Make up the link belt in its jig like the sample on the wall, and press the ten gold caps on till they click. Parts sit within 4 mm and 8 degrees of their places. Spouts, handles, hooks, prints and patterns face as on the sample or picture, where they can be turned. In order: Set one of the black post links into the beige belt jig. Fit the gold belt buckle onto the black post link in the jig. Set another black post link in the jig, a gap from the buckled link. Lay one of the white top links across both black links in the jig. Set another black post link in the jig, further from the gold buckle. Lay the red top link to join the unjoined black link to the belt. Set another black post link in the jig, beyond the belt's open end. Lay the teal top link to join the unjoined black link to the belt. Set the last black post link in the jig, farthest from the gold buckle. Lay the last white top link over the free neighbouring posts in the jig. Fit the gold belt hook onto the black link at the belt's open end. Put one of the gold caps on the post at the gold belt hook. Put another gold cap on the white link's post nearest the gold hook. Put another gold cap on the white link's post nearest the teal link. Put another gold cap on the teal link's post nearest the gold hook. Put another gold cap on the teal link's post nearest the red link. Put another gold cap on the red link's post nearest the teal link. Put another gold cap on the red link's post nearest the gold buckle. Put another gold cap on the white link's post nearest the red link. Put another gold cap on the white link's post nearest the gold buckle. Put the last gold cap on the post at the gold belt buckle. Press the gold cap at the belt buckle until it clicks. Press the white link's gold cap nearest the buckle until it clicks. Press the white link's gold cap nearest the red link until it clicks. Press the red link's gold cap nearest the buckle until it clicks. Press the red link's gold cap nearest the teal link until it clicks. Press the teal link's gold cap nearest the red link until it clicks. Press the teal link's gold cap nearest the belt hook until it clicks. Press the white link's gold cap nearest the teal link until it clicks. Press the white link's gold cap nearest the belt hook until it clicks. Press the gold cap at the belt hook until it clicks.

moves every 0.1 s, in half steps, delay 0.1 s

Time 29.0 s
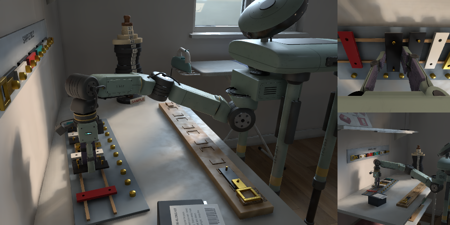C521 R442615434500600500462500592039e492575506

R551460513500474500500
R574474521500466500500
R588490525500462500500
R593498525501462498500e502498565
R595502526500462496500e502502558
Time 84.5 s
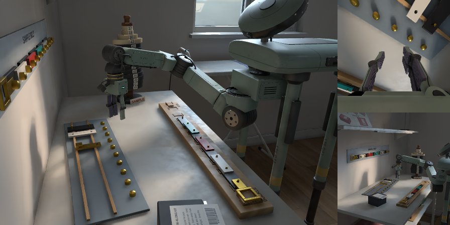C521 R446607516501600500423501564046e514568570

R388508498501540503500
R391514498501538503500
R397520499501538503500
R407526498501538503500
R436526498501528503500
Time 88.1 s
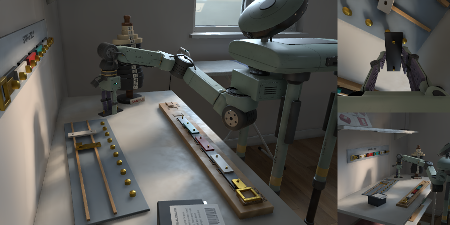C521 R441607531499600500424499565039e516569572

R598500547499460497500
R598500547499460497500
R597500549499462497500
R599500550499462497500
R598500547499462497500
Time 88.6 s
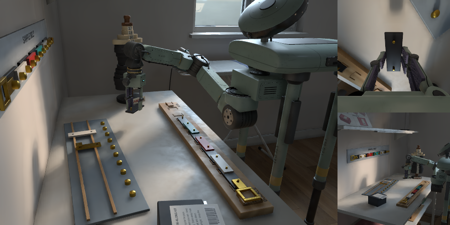C521 R466607543499600500407499535039e537571590

R598502547499462497500e588522541
R595500548501462498500e601502530
R595500548501462498500e606500523
R598500547499462497500e614498517
R598502547499460497500e620498509
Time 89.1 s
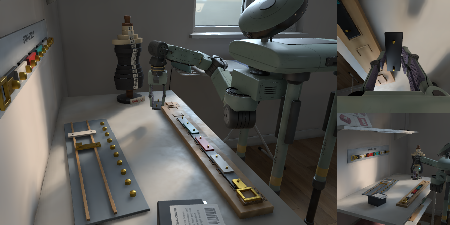C521 R491607555499600500400499502039e562575600

R590508544499462497500e612502502
R577518539501464498500e597510499
R548526525498474499500e561518500
R525532513498484499500e531520503
R508530505e511518505
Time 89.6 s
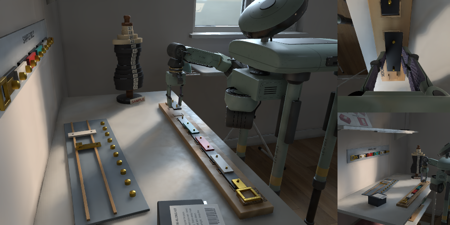C521 R510612564499600500404499474039e587577601

R502524501
R500514500
hold
hold
R500500500
hold
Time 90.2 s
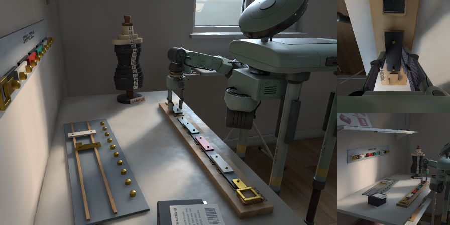C521 R511616565500600500404500472039e589580602

R500504500e495512504
R500506500e491520506
R500510500e494518506
R500510500e498510503
R500510500
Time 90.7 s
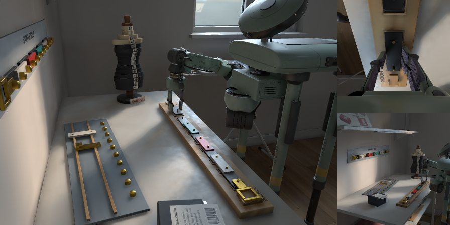C521 R511617565500600499404500472039e588583603

R500508500
hold
hold
R500504500500500500510
R500504500500500500508
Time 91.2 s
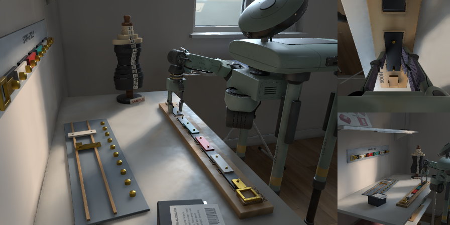C521 R511618565500600500404500472039e588584603

hold
hold
R500490500e503486495
R500474500e506470490
R495456497500504500500e497462489
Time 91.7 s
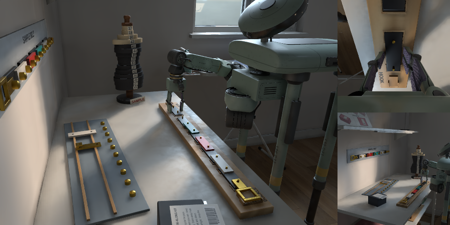C521 R510618565500600500404500472047e588583603

R486450492500510500500e484458488
R466458479500518500493e460458489
R442472461500530500500e429466493
R421486449500536500500e402478495
R413496443500538500500e388486491
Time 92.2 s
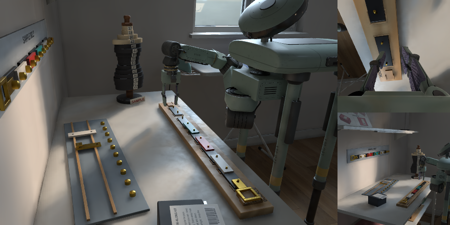C521 R502608559500600500401500488040e581573600

R411500442500538500500e388494487
R408500440499538502500e387500481
R408500440501538503500e389502473
R408502440501538503500e394500467
R408502440499538502500e398502460
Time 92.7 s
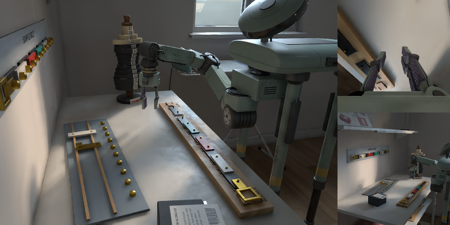C521 R478607543501600500403501522040e551571596

R409502441499538502500e406496453
R406500439501538503500
R408500440501538503500
R408500440501538503500
R408502443499538502500
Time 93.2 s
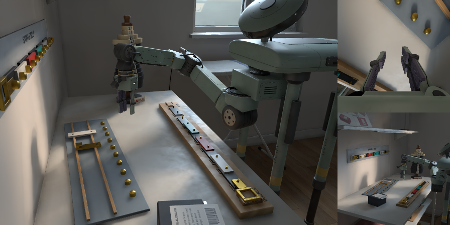C521 R455607528501600500416501554040e527568582

R409502441499538502500
R407502442501538503500
R408504440501538503500
R408508440501538503500
R412516445501538503500
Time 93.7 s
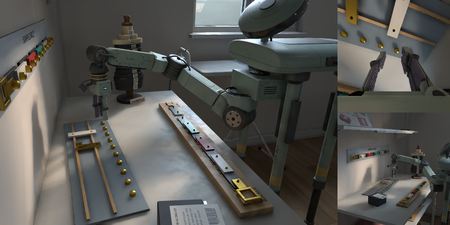C521 R431608512501600500439501579040e507568560

R419524449501538503500
R434528461501532503500
R461526476501522503500
R482518491501512503500
R492508497
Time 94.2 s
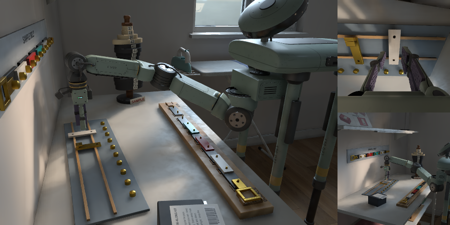C521 R415613501500600500462500593040e495573538

hold
R499500502500500500500
hold
hold
R500518500
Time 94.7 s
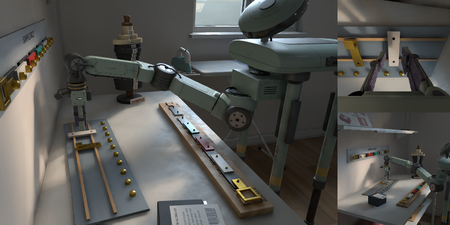C521 R415614501500600500463500593040e495573538

R499532502
R499534502
R502526501
hold
R500506500
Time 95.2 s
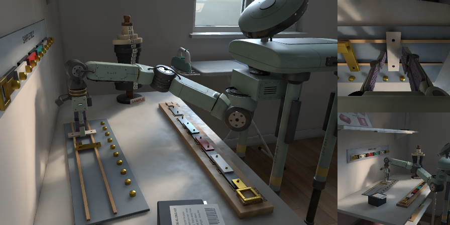C521 R415620502500600500463500593040e495576540

hold
R500500500500500500490
hold
hold
hold
R500500500500500500497
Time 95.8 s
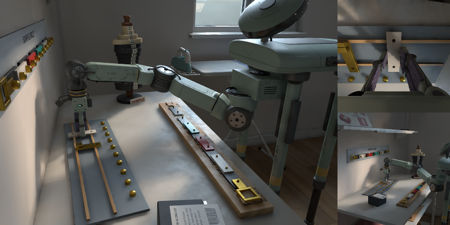C521 R415620502500600500463500593032e495576541

hold
hold
hold
R500480500500500500490
R502460501500498500500
R511444505500492500500
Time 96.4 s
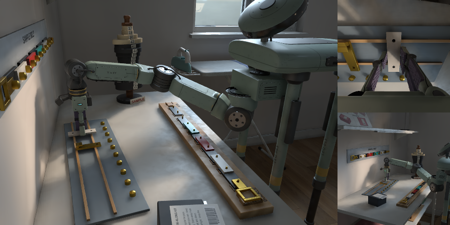C521 R415618502500600500463500593031e495576540

R526446511500484500500
R551458525500474500500
R575476535498466499500
R589490542499462497500
R594498542499462497500
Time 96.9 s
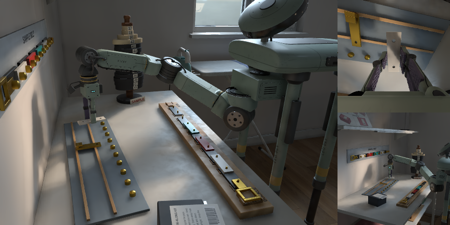C521 R427608507499600500445499583031e501569550

R598500543499462497500
R597500544499462497500
R597500544499462497500
R597502544499462497500
R598502543499460497500
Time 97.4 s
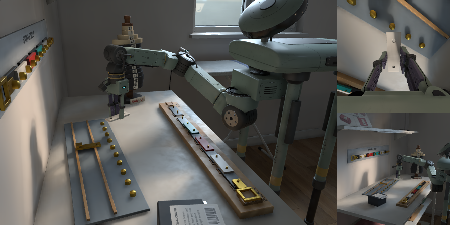C521 R452608518499600500420499560031e518567573

R597500544501460498500
R597500544501460498500
R596500543499462497500
R598502543499462497500
R599500545499462497500
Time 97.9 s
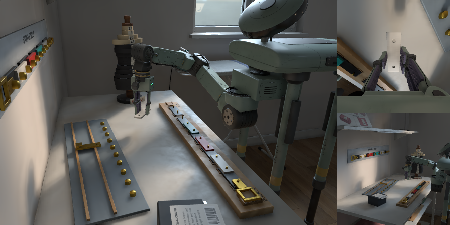C521 R477608530499600500404499529031e537570589

R596500543499462497500e586518540
R597500544499462497500e599510534
R597500541501462498500e607502525
R597502544501460498500e612506520
R591506540499462497500e610504512
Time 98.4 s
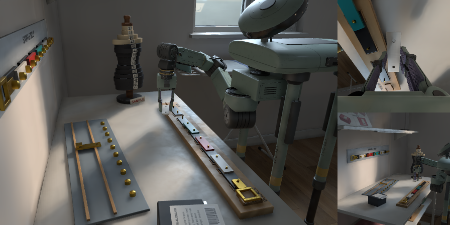C521 R501608541499600500400499495031e561575600

R578510534499464497500e601504504
R550514522499474497500e575498497
R524516510499484497500e542498498
R508516505e517500499
R503514502e506504501
